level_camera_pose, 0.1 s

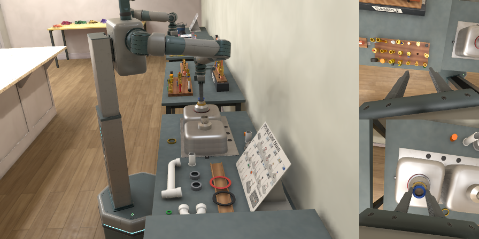R 114 769 2021, 0 100 -1, -1 -1 -100, 43. L -69 558 2496, 0 100 0, 25 0 -97, 67. Base. Camera 984, -2 42 91, 100 4 0
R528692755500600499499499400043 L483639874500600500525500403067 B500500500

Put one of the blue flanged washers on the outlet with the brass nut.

R528695755500600499499499400033
